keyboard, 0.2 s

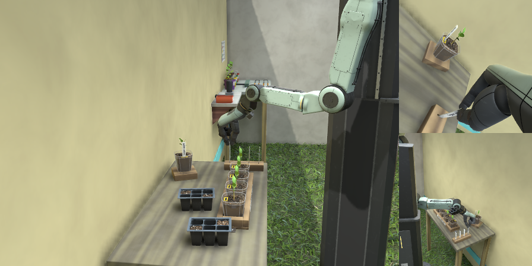R 116 505 1633, 6 97 22, -96 0 27, 0, tips 19 46 148, 22 63 151, 8 53 86, -14 49 77. Base. Camera 633, -1 27 96, 100 3 0

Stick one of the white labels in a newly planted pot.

> a1 r42 s12
